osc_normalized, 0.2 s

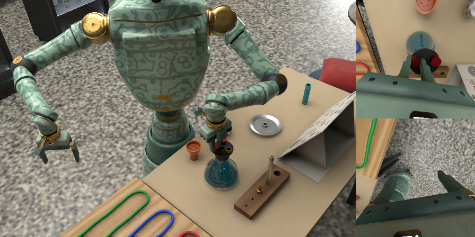R 415 -390 213, 0 0 -100, 0 -100 0, 110. L 378 192 196, -1 1 -100, -53 85 1, 24. Base. Camera 1341 94 1213, -75 -3 -67, 1 100 -6

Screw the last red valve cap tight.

[0.000, 0.000, 0.000, 0.000, 0.000, 0.000, -1.00, 0.003, 0.000, 0.005, -0.001, 0.002, -0.665, 0.64, 0.000, 0.000, 0.000]
